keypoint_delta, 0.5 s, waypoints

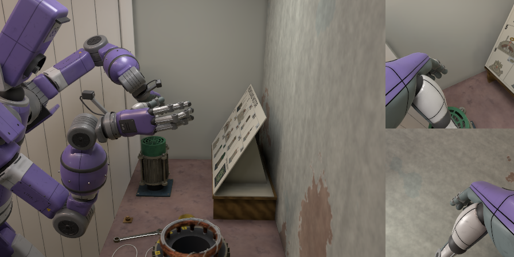R -49 257 861, 79 -18 59, 58 -10 -81, 96, tips 15 -12 123, 21 106 124, 4 106 125, -13 107 122. L -118 453 1323, 30 95 5, -9 8 -99, 96, tips 15 19 119, 21 -113 120, 4 -113 121, -12 -113 118. Base. Camera 747, 0 35 94, 100 0 0

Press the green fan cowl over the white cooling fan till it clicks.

done
